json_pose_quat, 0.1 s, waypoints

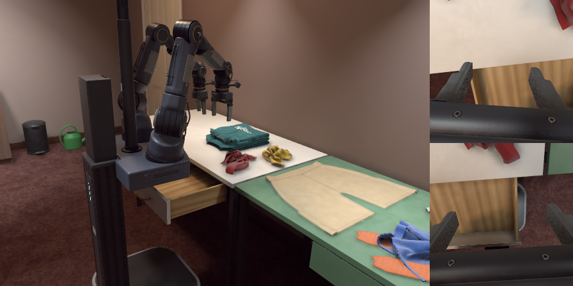R 405 -57 1082, 0 0 -100, 3 -100 0, 110. L 464 219 1041, 9 -2 -100, -18 -98 0, 70. Base. Camera -487 -1319 1491, 53 78 -33, 83 -56 2
{"right": {"position": [0.405, -0.057, 1.082], "rotation": [0.000, -1.000, -0.016, 0.001], "gripper": 0.110}, "left": {"position": [0.464, 0.219, 1.041], "rotation": [0.004, 0.995, -0.091, 0.044], "gripper": 0.070}, "base": [0.000, 0.000, 0.000]}

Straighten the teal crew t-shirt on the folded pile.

{"right": {"position": [0.404, -0.057, 1.082]}, "left": {"position": [0.463, 0.219, 1.041]}, "base": [0.028, 0.004, 0.002]}
